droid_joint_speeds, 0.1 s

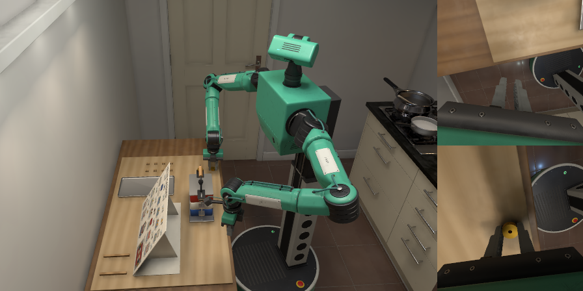R joints 51 58 -102 123 -135 67 2, 334 -255 25, 0 0 -100, -97 25 0, 25. L joints 104 77 -121 123 83 -74 12, 439 397 242, 0 0 -100, -55 -83 0, 14. Torso joints 828. Base. Camera 760 1292 1308, -23 -79 -57, -96 27 2

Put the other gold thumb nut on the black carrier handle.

[0.13, 0.11, 0.08, 0.26, 0.14, 0.19, 0.00, 1.00, 0.00, 0.00, 0.00, 0.00, 0.00, 0.00, 0.00, 0.87, 0.001, 0.000, 0.000, 0.00]
